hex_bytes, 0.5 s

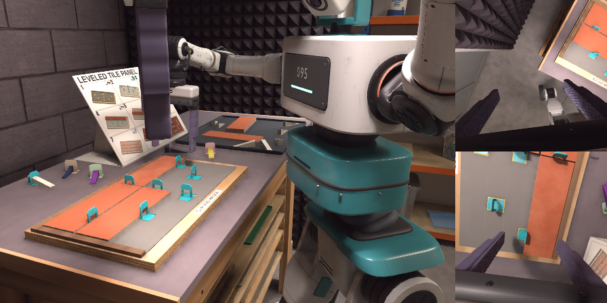R -152 290 967, -5 100 1, -94 -5 34, 104. L -85 84 410, 0 100 0, -24 0 97, 128. Base. Camera 1277, 0 31 95, 100 1 0

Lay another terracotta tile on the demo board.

18387D7FE8338017C0306800800800800800800000800800800
